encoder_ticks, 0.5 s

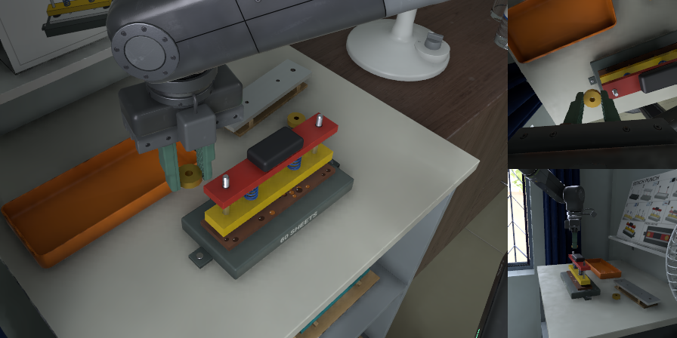R joints -28 32 81 0 67 -122, 532 173 148, 0 0 -100, -50 -86 0, 27. Torso joints 427. Camera 273 478 576, 34 -59 -73, -85 -53 3
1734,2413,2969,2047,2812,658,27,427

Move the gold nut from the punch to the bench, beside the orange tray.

1702,2559,2888,2048,2747,1380,0,427
